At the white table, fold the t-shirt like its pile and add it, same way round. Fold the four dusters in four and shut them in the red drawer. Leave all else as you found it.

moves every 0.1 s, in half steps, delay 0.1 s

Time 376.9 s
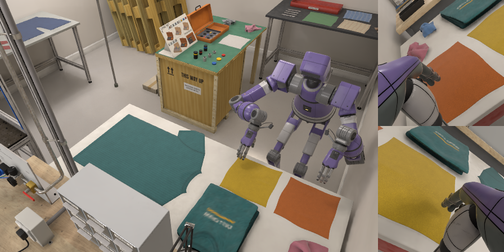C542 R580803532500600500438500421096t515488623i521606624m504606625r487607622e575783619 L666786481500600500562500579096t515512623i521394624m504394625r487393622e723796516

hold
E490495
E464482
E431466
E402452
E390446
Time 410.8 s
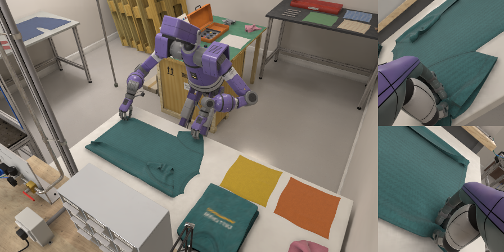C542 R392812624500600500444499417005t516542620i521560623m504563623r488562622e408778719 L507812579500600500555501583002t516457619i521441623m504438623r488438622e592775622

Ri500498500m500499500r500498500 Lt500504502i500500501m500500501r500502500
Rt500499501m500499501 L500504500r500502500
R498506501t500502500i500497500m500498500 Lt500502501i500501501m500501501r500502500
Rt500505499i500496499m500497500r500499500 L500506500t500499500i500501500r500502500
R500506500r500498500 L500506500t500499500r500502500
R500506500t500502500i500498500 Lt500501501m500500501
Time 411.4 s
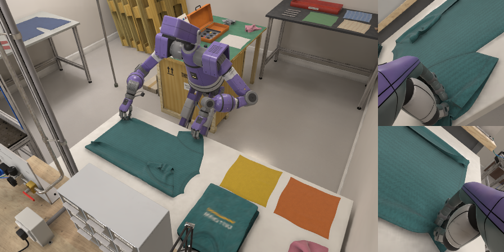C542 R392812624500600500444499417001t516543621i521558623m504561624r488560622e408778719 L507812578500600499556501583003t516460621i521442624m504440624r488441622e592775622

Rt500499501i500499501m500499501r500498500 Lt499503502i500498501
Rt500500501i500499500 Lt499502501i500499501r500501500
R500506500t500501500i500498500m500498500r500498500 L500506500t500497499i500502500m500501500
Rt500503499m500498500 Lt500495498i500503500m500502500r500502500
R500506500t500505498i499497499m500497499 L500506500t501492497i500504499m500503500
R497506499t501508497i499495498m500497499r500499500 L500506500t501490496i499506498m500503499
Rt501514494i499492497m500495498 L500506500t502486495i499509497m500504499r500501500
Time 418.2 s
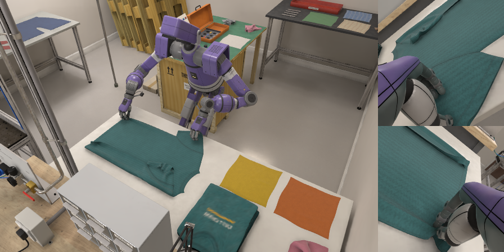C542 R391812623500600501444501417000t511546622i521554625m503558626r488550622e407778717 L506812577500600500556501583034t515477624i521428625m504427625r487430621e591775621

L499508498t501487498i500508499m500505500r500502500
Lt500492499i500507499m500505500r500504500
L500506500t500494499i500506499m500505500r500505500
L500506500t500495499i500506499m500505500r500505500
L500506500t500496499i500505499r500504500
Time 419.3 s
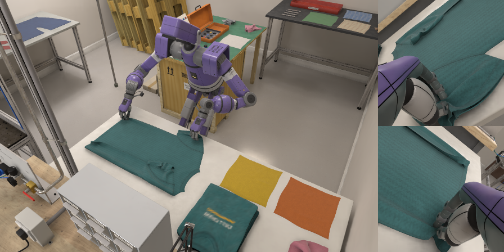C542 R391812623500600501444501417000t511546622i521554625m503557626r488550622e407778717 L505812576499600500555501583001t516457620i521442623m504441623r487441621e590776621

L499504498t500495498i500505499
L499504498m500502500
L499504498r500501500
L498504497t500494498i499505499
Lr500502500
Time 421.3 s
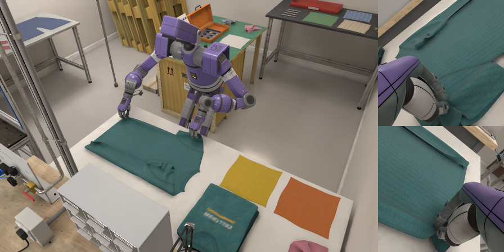C542 R390808622502600503444504417000t511546622i521554625m503557627r488550622e405777714 L503803572500600500555500583000t516457622i522444625m504446624r487448622e587775614

R488474486507500496500 L483442470
R486472483507500496500 L479442464502500499500
R484474479507500496500 L475446459503500498500
R483478478507500496500 L473452455503500498500
R483482478507500496500 L470460455
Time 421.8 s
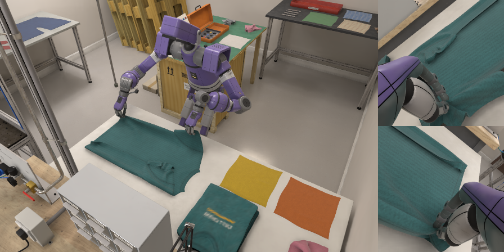C542 R386801617506599509445511418000t511546622i521554625m503557626r488550622e402774704 L497789562501600502556497583000t516457622i522444625m504446624r487448622e575773601

R482484476507500496500 L469468453502500499500
R484490475507500496500 L468478451503500498500
R482492473507500496500 L466482448
R481494472507500496500 L465486446502500499500
R481494472505500497500 L466490448
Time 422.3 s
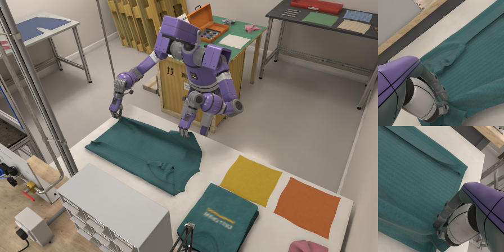C542 R382798611511598516445519419000t511546622i521554625m503557626r488550622e400771693 L488782549503600505556494583000t516457622i522444625m504446624r487448622e561770591

R485498477505500497500 L470494455502500499500
R489498483 L478496467
R495498492502500499500 L487498480
hold
R499500498
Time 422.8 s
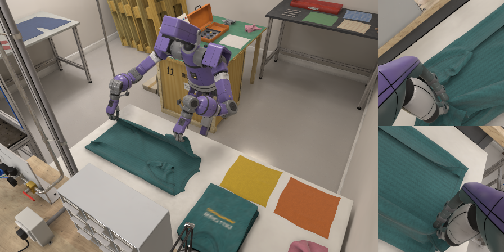C542 R379798607513597519446523419000t511546622i521554625m503557626r488550622e400769687 L483781541504600506556493583000t516457622i522444625m504446624r487448622e554767588

hold
R500500500
hold
L500500500
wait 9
R497500495 L493502490
R492502488502500499500 L486504478
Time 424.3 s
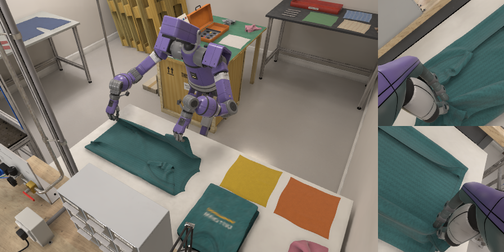C542 R379798607513597519446522419000t511546622i521554625m503557626r488550622e400769687 L483782541504600506556493583000t516457622i522444625m504446624r487448622e554767587

R488504482505500497500 L478508467502498499500
R485504477505500497500 L473512455
R484506475505500497500 L467518450501500497500
R484508475505500497500 L466522448
R482510476505500497500 L467526450500500500500
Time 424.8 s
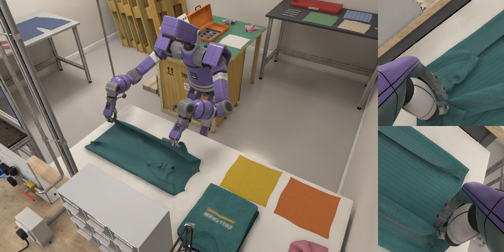C542 R376799602515596522446527420000t511546622i521554625m503557626r488550622e400766680 L477784532505600507555491583000t516457622i522444625m504446624r487448622e546765585

R484512475505500497500 L469528449
R486514478503500498500 L472534454
R487516480504500499500 L472540454
R488520482504500499500 L474546457
R488522482503500498500 L474548460
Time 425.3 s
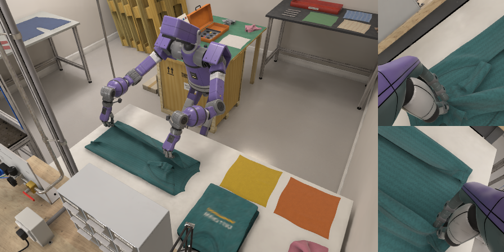C542 R372803596518595527447533422000t511546622i521554625m503557626r488550622e402761669 L468794518505600508556490583000t516457622i522444625m504446624r487448622e532761583

R489522483505500497500 L477548465495500503500
R491520487505500497500 L481544472493500504500
R495516492 L487538477
R495512496502500499500 L491526487497500502500
R498508497 L496516493
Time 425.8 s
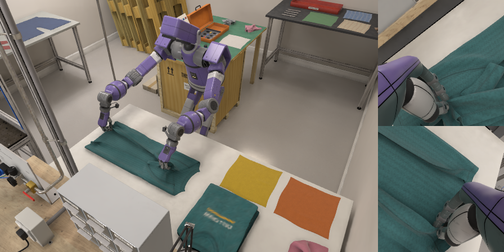C542 R370808592521593531448537423000t511546622i521554625m503557626r488550622e404758663 L463805510504600506556493583000t516457622i522444625m504446624r487448622e525759583

hold
L500500500
hold
hold
R498500497497500502500
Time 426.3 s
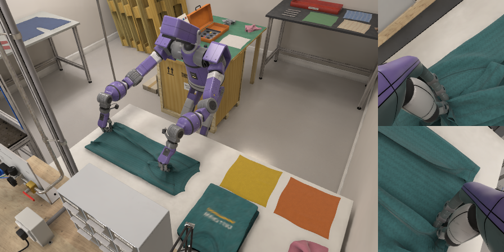C542 R369809592521593531448538423000t511546622i521554625m503557626r488550622e404757662 L462807510503600505556494583000t516457622i522444625m504446624r487448622e524759583

R496500493493500504500
R493500490492500505500
R490500485488500508500
R491500482487500509500
R492500484487500509500
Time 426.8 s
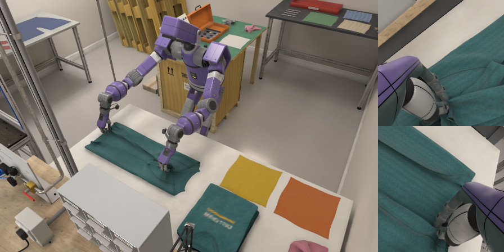C542 R367809589516596524447529420000t511546622i521554625m503557626r488550622e404759664 L462807510503600505556494583000t516457622i522444625m504446624r487448622e524759583

R494500487490500507500
R493500490493500504500
hold
R499500498498500501500
hold
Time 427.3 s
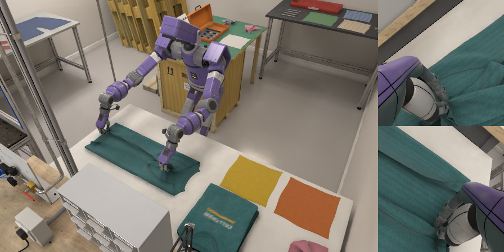C542 R366809586512598517446521419000t511546622i521554625m503557626r488550622e405760665 L462807510503600505556494583000t516457622i522444625m504446624r487448622e524759583

hold
R499500498 L498500497
R497500495t505506498i499494498m501494497r500502500 L497502495t500494498i499505498m500501500r500498500
R497500495t504495501i500501499m501500498r500508500 L497502495t499503501i499500500m500496501r500494500
R497502495t504491502i500503500 L497500495t499508502i499496501m500494502r500492500
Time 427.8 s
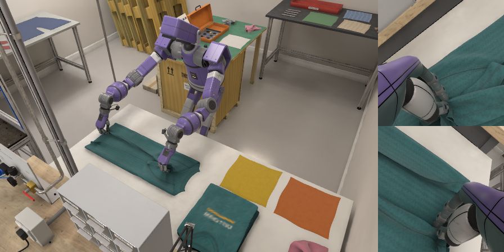C542 R365809585512598517445521419000t511545622i521555625m503557626r488552621e405760664 L462807509503600505556494583000t516458623i521444625m504445624r487446621e522758583

R497502495t504485502i500509500m501507499r500511500 L496500493t499513502i500492501m500491501r500491500
R497500495t503490502i500505501m500503501r500504500 L497502495t499508501i500496500m500497500r500496500
R497500495t501491501i500507501m500507501r500507500 L497502495t500508500i500494500m500494500r500493500
R498500497t500497500i500503500m500503500r500503500 L497502495t500502500i500499500m500499500r500498500
R498500497t499493500i500507500m500508500r500508500 L497500495t500506500i500493500m500493500r500493500
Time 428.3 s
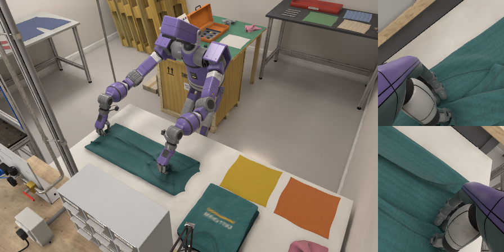C542 R365809584512598517446521419019t516530624i521564626m504564625r488564621e405758662 L461807507503600505556494583020t515471624i521436625m504436625r487435621e520756583

R497500495t499499500i500501500m500501500r500502500 L497500495498500501500t500502500i500498500m500498500r500498500
R493500490495500503500t500495500i500505500m500505500r500506500 L492500488495500503500t500506500i500494500m500494500r500494500
R490500485490500507500t500498500i500502500m500501500r500502500 L489502483489500505500t500502500i500498500m500498500r500498500
R486500478485500510500t500494500i500506500m500506500r500506500 L484500475485500510500t500506500i500495500m500495500r500495500
R481498472482500512500t500498500i500501500m500502500r500501500 L479500468480500513500t500502500i500498500m500498500r500498500
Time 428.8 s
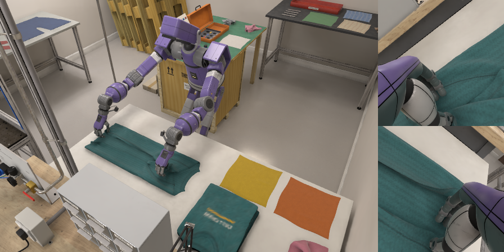C542 R362809581507599511445513418030t515524624i521570626m504569625r488570622e406758662 L458807503499600498556502583031t515476624i521430625m504430625r487430622e518755583

R481498467478500514500t500494500i500505500m500506500r500505500 L477498465475500516500t500505500i500495500m500495500r500495500
R479494468477500515500i500504500r500504500 L478494467475500516500
R481476472480500513500 L480476470480500513500
R485456477487500509500 L482450476487500509500
R491448487493500504500 L491438489497500502500
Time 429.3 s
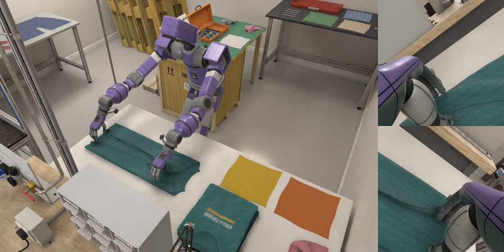C542 R357805573497600494445493417041t515519624i521575626m504575625r488575622e406760662 L453803495487597481555523580040t515481624i521425625m504425625r487425622e516755584

R496448498 L501438502503498498500
R499450503 L512442514507500496500
R502458503 L517448522508500495500
R503468505 L515460523507500496500
R502476503 L514472522505500497500
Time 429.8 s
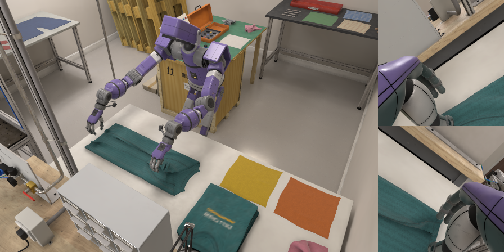C542 R357792572495600493445491417042t515519624i521575626m504575625r488576622e404757663 L455787498490598484555519581041t515481624i521425625m504425625r487425622e521754581

R501488502 L509488513
hold
hold
hold
R511502502500496500500 L496502505
R527504504501490502500i500501500 L491504508502502499500t500501500i500499500m500499500r500499500
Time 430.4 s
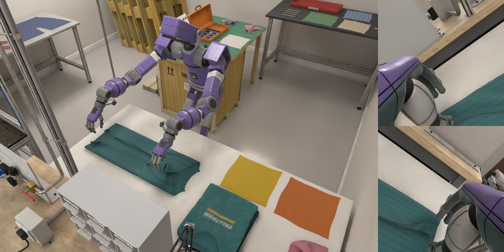C542 R357790572495600493445491417042t515519624i521575626m504575625r488576622e403757663 L456785500490598486555517582041t515481624i521425625m504425625r487425622e523755581

R540504507501482502500e494516523 L487506513503504498500
R552506509502476499500t500499500m500501500r500501500 L485508517503506498500
R558506512503472498500 L484510520502506496500
R564508511503470498500i500501500r500501500 L483512521502506496500t500501500i500499500r500499500
R566508509502468499500 L480510520503506498500e497500499
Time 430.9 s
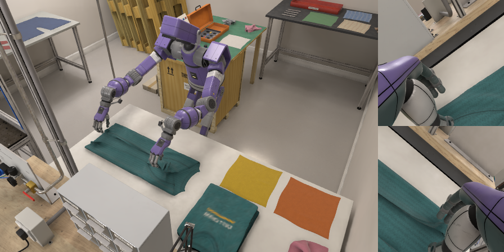C542 R368791574496600493460492409043t515518624i521576626m504576625r488576622e403761669 L453787504492599488558514580042t515482624i521424625m504424625r487424622e522755582

R567508511502468499500t500499500m500501500r500501500 L478512521503508498500t500501500m500499500e496500501
R567506511503468501500 L481510522503508498500
R565506512503470501500 L481510522503506498500t500501500r500499500
R567506511503470498500 L481510522503506498500
R567508511503468498500t500499500i500501500m500501500r500501500 L481512522503506498500t500501500i500499500m500499500
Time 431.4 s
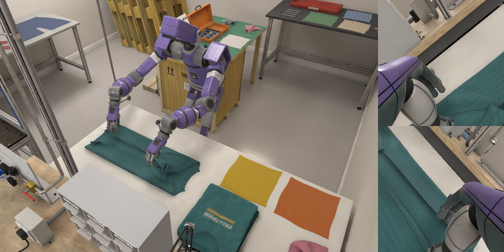C542 R386793577497600494488494401045t515517624i521577626m504577625r488577622e403766674 L447790510494599491564511576044t515483624i521423625m504423625r487423622e520756583

R566506509503468498500 L481512522505506497500
R564508511504470499500 L480510520505506497500t501501500i500499500r500499500
R567506511503468501500 L478510521503508498500
R569506510502468499500t500499500i500501500r500501500 L481512522502508496500t500501500i500499500m500499500
R567506511503470498500 L481512522502506496500t500501500
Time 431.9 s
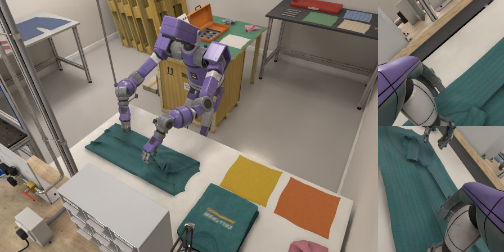C542 R406795580498600497520497402046t515516624i521577626m504578625r488578622e405769675 L442794516496600495569506572046t515484624i521422625m504422625r487422621e516757584

R567508511503470498500t500499500m500501500 L479510523503506498500t500501500i500499500r500499500
R567508511502468499500 L481510522503506498500
R564506511503470501500t500499500i500501500r500501500 L483510521503506498500t500501500i500499500
R561506510503472501500 L482510519503506498500
R558506508502474499500 L483510518503506498500
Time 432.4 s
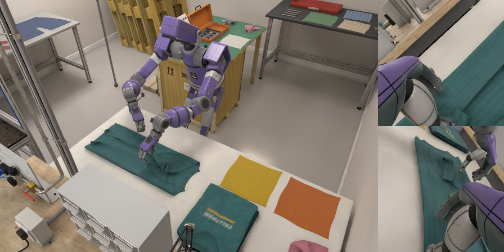C542 R422797583499600498545499411048t515515624i521578626m504579625r488579622e407771674 L437796522498600498573503569048t515485624i521421625m504421625r487421621e513757586

R543504508502480499500 L487508513503504498500
R529502505502486499500 L490506511502504499500
R517500503502492499500
hold
R500500500
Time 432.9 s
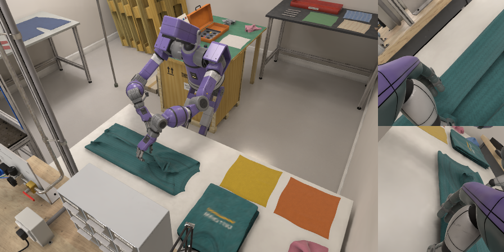C542 R433798585500600500559500419049t514515624i521579626m504579625r488580621e409772672 L434798525500600500575500566049t515485624i521421625m504421625r487421621e511757587

hold
hold
B503502493
B508506481
B514511467
B519515455
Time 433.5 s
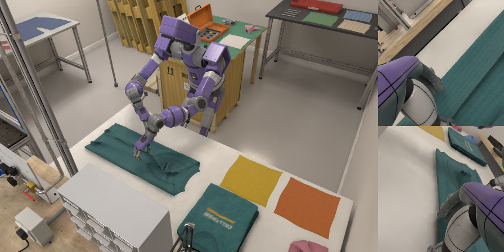C542 R429798585500600500556500417049t514515624i521579626m504579625r488580621e409772673 L428798526500600500578500563049t515485624i521421625m504421625r487421621e509757585

B524519444
B527521435
B530523429
B532523426
B532523425
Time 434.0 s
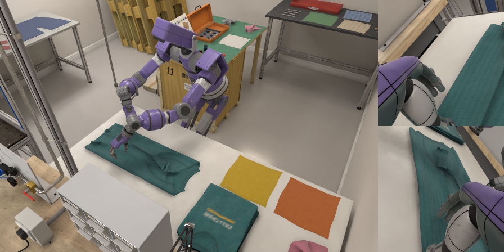C542 R407798589500600500536500407049t514515624i521579626m504579625r488580621e407772679 L393798531500600500590500543049t515485624i521421625m504421625r487421621e486757571

B532524424
L499500502 B530523428
B527520436
B523517446
B518514457
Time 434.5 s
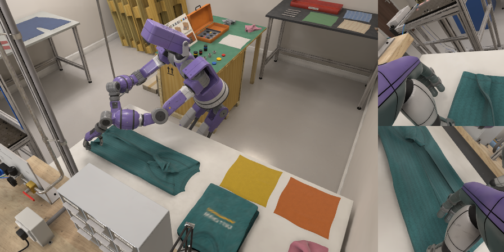C542 R382798600500600500508500400049t514515624i521579626m504579625r488580621e407772687 L352798549500600500599500517049t515485624i521421625m504421625r487421621e450757561

B513510469
B508506481
hold
hold
hold
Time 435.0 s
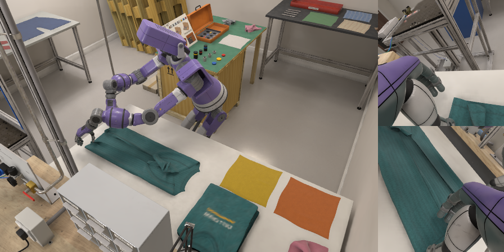C542 R377798604500600500502500400049t514515624i521579626m504579625r488580621e408772689 L344798554500600500599500510049t515485624i521421625m504421625r487421621e442757561

hold
hold
hold
hold
R499506497500496500500 L502506501500504500500
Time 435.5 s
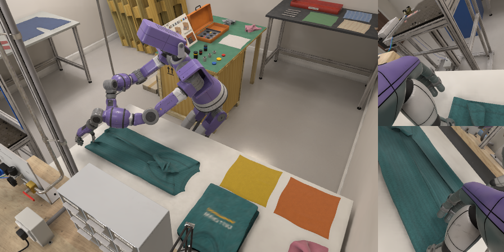C542 R377798604500600500502500400049t514515624i521579626m504579625r488580621e408772689 L344798555500600500599500511049t515485624i521421625m504421625r487421621e442757561

R497514497500492500500 L503514499500508500500
R496524494500488500500 L503522497500514500500
R495530491500486500500 L503528499500518500500
R494534493500484500500 L504534500500520500500
R498536495500482500500 L503536499500522500500
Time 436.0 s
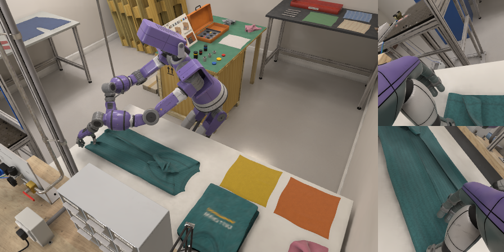C542 R376803602500600500512500401049t514515624i521579626m504579625r488580621e408772687 L345803554500600500600500499049t515485624i521421625m504421625r487421621e443758561

R499536497500488500500 L503536499500516500500
R500534500500494500500 L500532500
R500526500 L500528500
R500518500 L500518500
R500510500 L500510500
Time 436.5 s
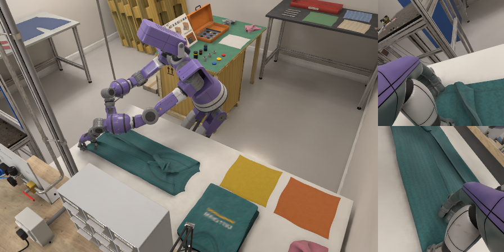C542 R376811602500600500520500402049t514515624i521578626m504578625r488580621e409773685 L345811554500600500599500490049t515485624i521421625m504421625r487421621e441758563

Rm500501500
hold
Rm500502500
Rt501501500i499500500m500501501r500497500 Lr500502500
R500508500t501506499i500497499m500499500r500493500 L502508501t501495500i500503500m500502500r500506500
Rt501510499i500494499m500498500 L504508500t501490499i500505499m500503499
R499506497t501515498i500491499m500496500 Lt501484498i500508499m500505499r500504500
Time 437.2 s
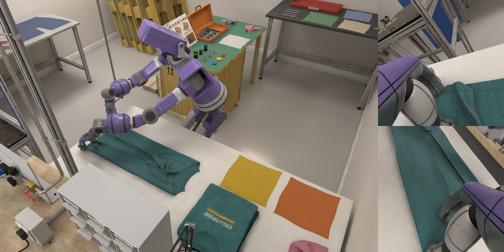C542 R376812602500600499520499402046t515516624i521578625m504578625r488577622e409774685 L345812554499600500599501490048t515485624i521422625m504422625r487423622e441758563

Rt501515497i500490499m500495499r500498500 L504508500t501483497i500509499m500505499r500503500
R500506500t501512498i500491499m500495500r500497500 Lt501486497i500508499m500505499r500504500
R500506500t500508499i500492499m500495500r500495500 L504506500t501489498i500508499m500505499r500505500
Rt500503500r500495500 Lm500505500r500505500
R500506500m500497500r500495500 L504504500i500505500m500504500r500504500
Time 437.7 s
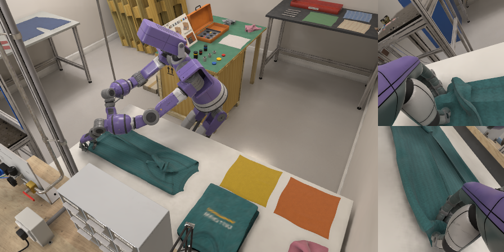C542 R376812601500600499520499402019t516535621i521567624m504570624r488570622e409774684 L346812554499600500599501490021t516467621i521433624m504429624r487430621e443759562

Rt499498501i500498501m500498501r500495500 L504504500m500504500r500504500
R500504500m500498501 L505504498t500498500r500504500
Rr500497500
R500506500t500501500i500497500m500498500r500498500 L503504497t500498500i500503500m500502500r500503500
R500506500m500498500r500498500 L505504498t500497500
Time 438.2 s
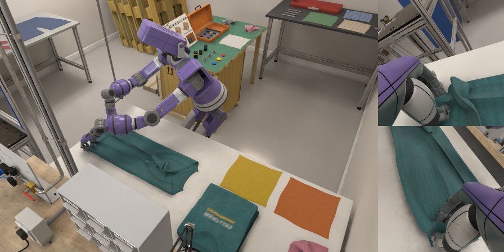C542 R376812600500600499520499402016t516535622i521564625m504567625r488563622e409773683 L347812554499600500599501490013t516464622i521437624m504435624r487437621e444760561

R500506500t500503500i500497500m500497500r500498500 Lt500495499i500504499m500503500r500502500
R500506500t501508498i500494499m500496500r500498500 L504506500t500493498i500505499m500504500r500502500
R500506500t501509497i500494498m500496499r500498500 L504506500t500493498i500505499r500502500
R500506500t501509497i499493498m500496499r500498500 L504504500i500505499m500503499r500502500
R500506500m500497499r500498500 L504504500t500493498i499505499m500503499r500502500
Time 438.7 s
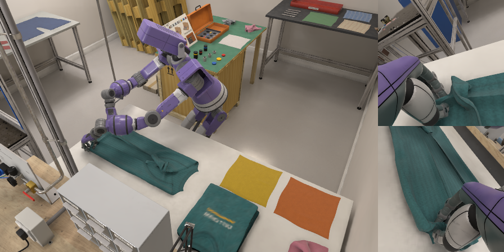C542 R376812599500600500520500402005t516541621i521559624m504562624r488560622e409773683 L348812554499600500599501490006t516460621i521440624m504438624r487440622e445761561

R500506500 L505504498i499506499r500502500
R499504497t500507498i500495499m500498500r500498500 L505506498m500503500
Rm500498500 L505506498t501492497i500506498r500501500
R501506498m500498500 Li500507498m500504499r500501500
R501506498t501508497i500494498m500497499r500498500 L505506498r500502500
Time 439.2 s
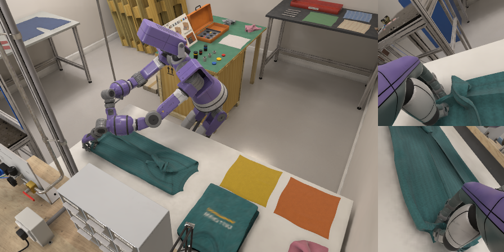C542 R376812599500600500520500402002t516541621i521557624m504560624r488557622e409773682 L348812554499600500599501490004t516460622i520441624m504440624r487442622e446762560

R501506498 L505506498
R501506498m500497500 L505506498t501491497
R501506498 L505506498
R501506498t501509497 Li500507498m500504499
Ri500494498
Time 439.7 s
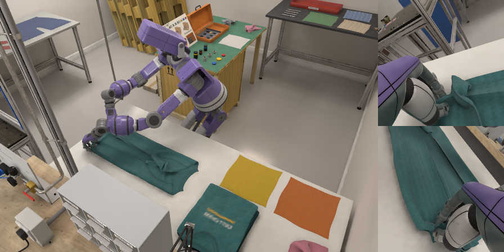C542 R376812598500600500520500402002t516541622i521557624m504558624r488556622e409773682 L349812554499600500599501490004t516460622i521441624m504440624r487444622e446763559

Lt500491497r500501500
Rr500499500 Lt500490497i500508498
R500506500
Lm501504499r500501500
Lt500489496i499508497
Li499509497m500505498r500501500
R500504500 L503506499m500505498
R502494501500502500500i499493498 L503496497
R504482500 L504484495501498498500
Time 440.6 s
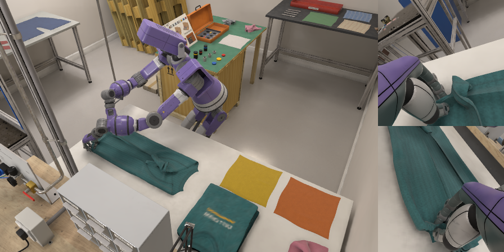C542 R377811598500600500519500402001t516541622i521557624m504558624r488555622e409773682 L350811554500600500599501490003t516460623i521442625m504442625r487446622e447763559

R507466499501502503500t500510497m501497499 L504466495503498499500r500501500
R510452496500504504500 L505450493503498499500
R513446494499504504500r500499500 L510444491504496500500
R516442493499504504500t501510496i500492497m500496499 L513442488504496500500
R519442490500504504500i500491497 L516444487504496500500
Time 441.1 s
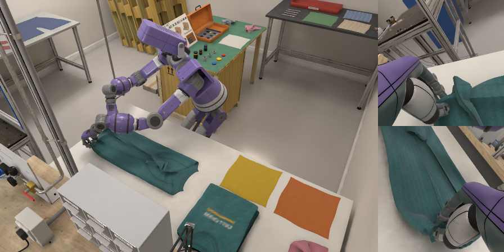C542 R379801597497600499517500401001t516542622i520557625m505558624r488554622e407772683 L351801552500600503600500492003t516460623i521442625m504442625r487447622e448761556

R522442487500504504500r500499500 L519442486504494500500t501488496
R528444483499506504500 L524444484505494498500
R531448482499506504500t501511496 L528448479507496499500
R534450479500504504500 L532450478506496500500
R535452477500504504500 L535452477504494500500m500505498
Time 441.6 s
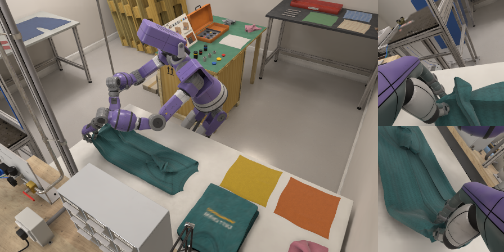C542 R386786593493600499512500401001t516542622i521557625m504557625r488553622e405769681 L357785548500600508600500497003t516460623i521442625m504442625r487447622e451759550

R537454478500506504500 L536454475505494498500
R537458478500506506500m500496498r500499500 L536456475507494499500
R539460477500506506500 L538460474506494500500
R543464474500506506500 L541464473506494500500
R543466474500506506500i499491497e491478473 L541468473506494500500
